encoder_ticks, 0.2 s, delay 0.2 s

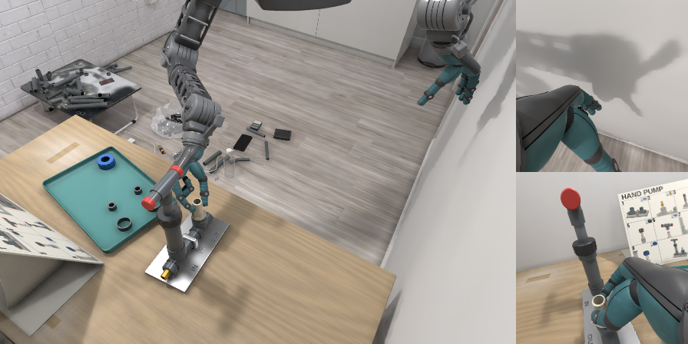R joints -11 27 7 109 -4 -54 98, 539 -456 115, 66 21 -72, 31 -95 1, 8, tips 16 31 124, 16 62 125, 7 45 63, -10 43 56. L joints 114 16 -119 85 98 -100 145, 556 128 317, -3 -6 -100, -8 -100 6, 96, tips 15 12 123, 21 -106 124, 4 -106 125, -13 -107 122. Torso joints 385. Base. Camera 1078 -514 766, -66 25 -71, 31 95 5
1926,2358,2133,3293,1998,1431,3164,8,16,31,124,16,62,125,7,45,63,-10,43,56,3341,2230,697,3011,3158,905,3697,96,15,12,123,21,-106,124,4,-106,125,-13,-107,122,385,0,0,2048

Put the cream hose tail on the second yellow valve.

1925,2352,2131,3282,1991,1444,3166,0,17,42,121,17,52,122,7,45,63,-10,43,56,3341,2230,697,3011,3158,905,3697,96,15,12,123,21,-106,124,4,-106,125,-13,-107,122,385,0,0,2048
